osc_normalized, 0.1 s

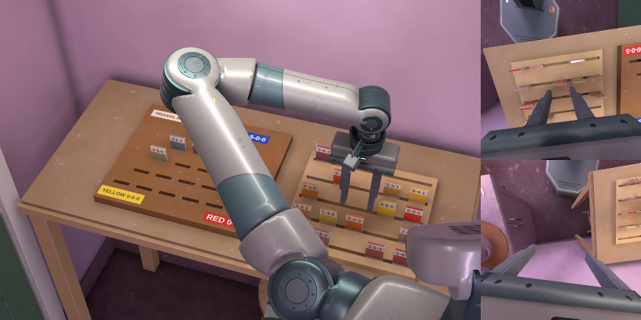R 681 -21 241, 0 0 -100, 0 100 0, 128. L 445 349 118, 0 2 -100, -29 96 2, 46. Base. Camera -500 -86 1316, 54 43 -72, 59 -81 -3

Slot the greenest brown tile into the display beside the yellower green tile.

[0.000, 0.000, 0.000, 0.000, 0.000, 0.000, -1.00, 0.032, -0.145, -0.005, 0.000, 0.000, 0.000, 0.28, 0.000, 0.000, 0.000]
